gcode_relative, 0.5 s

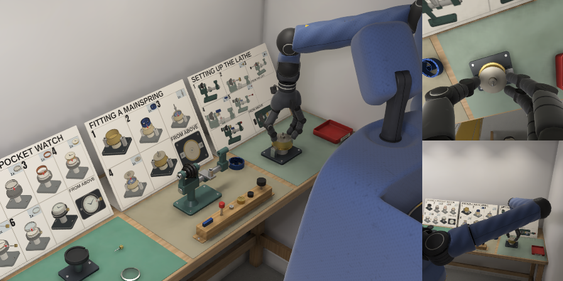R 781 -466 84, 0 1 -100, -22 -98 -1, 50, tips 0 -37 176, 15 36 178, -15 36 178. Base. Camera -581 976 1269, 66 -54 -52, -63 -77 0

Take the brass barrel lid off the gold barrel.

G91 G1 X1.0 Y-0.7 Z6.5 A0.3 B-0.2 C-0.5 S45.5
M100 (thumb) 0.0 4.9 -0.1
M100 (index) 0.0 -3.6 0.0
M100 (middle) 0.0 -3.9 0.0
